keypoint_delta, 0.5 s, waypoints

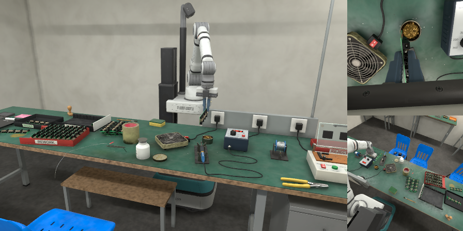R 182 373 1321, 0 100 -1, 95 0 -31, 8. Base. Camera 569, 0 30 95, 100 0 0

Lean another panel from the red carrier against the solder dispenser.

R500500500508500497493500502 B603500500
